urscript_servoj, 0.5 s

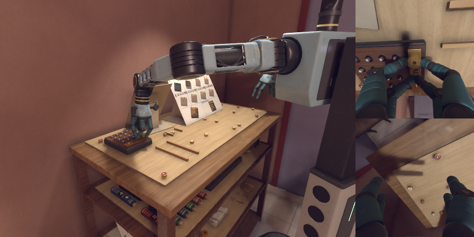R joints 101 55 -109 109 -95 74 144, 486 -227 135, 15 0 -99, 0 100 0, 112, tips 19 -66 131, 19 66 131, -19 66 131, -19 -66 131. L joints 76 90 -94 87 -97 75 -160, 373 586 66, -5 13 -99, -93 -37 0, 18, tips 18 16 130, 19 -18 130, -19 -5 130, -19 5 130. Torso joints 788. Base. Camera -429 790 418, 86 -40 -33, -43 -90 0
servoj([1.7618, 0.9666, -1.9004, 1.9021, -1.6503, 1.2833, 2.5169]) # right
rq_move(0) # right
set_thumb([0.019, -0.066, 0.131]) # right
set_index([0.019, 0.066, 0.131]) # right
set_middle([-0.019, 0.066, 0.131]) # right
set_ring([-0.019, -0.066, 0.131]) # right
servoj([1.3332, 1.5743, -1.6469, 1.5110, -1.6871, 1.3032, -2.7866]) # left
rq_move(213) # left
set_thumb([0.018, 0.016, 0.130]) # left
set_index([0.019, -0.018, 0.130]) # left
set_middle([-0.019, -0.005, 0.130]) # left
set_ring([-0.019, 0.005, 0.130]) # left
set_torso([0.788])
set_base([0.000, 0.000, 0.0000])

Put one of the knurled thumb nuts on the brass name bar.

servoj([1.3293, 1.5772, -1.6451, 1.5136, -1.6903, 1.2905, -2.8695]) # left
rq_move(242) # left
set_thumb([0.018, 0.016, 0.131]) # left
set_index([0.019, -0.018, 0.131]) # left
set_middle([-0.019, -0.004, 0.130]) # left
set_ring([-0.019, 0.005, 0.131]) # left
set_base([0.000, 0.000, 0.0001])
